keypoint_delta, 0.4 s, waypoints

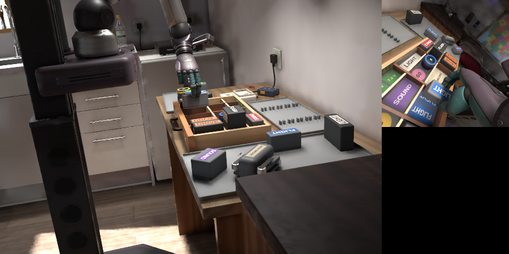R -18 317 1349, 0 100 -1, 14 -1 -99, 35, tips 15 21 124, 24 72 125, 7 72 125, -10 42 56, -22 42 51. Base. Camera 1195, -3 31 95, 100 10 0

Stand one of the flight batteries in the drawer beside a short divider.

R499510502502500487498501516t501515497i498492498m500493498r500500501l500500500 B500501500
